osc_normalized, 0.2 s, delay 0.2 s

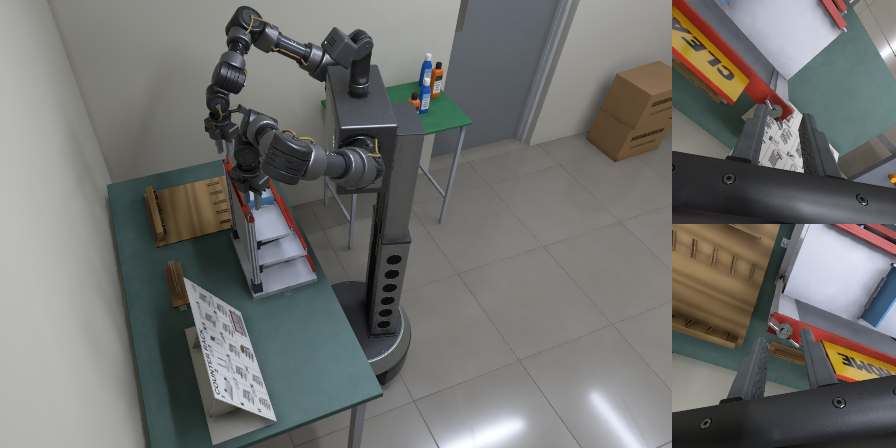R 488 -12 1284, 1 0 -100, -77 64 0, 32. L 399 254 1293, 1 0 -100, -77 64 -1, 32. Base. Camera 320 1462 2428, -10 -69 -72, -99 12 3

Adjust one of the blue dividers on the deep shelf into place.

[0.003, -0.226, 0.095, -0.001, 0.011, 0.010, 0.42, 0.000, 0.000, 0.000, 0.000, 0.000, 0.000, 0.42, 0.000, 0.000, 0.000]
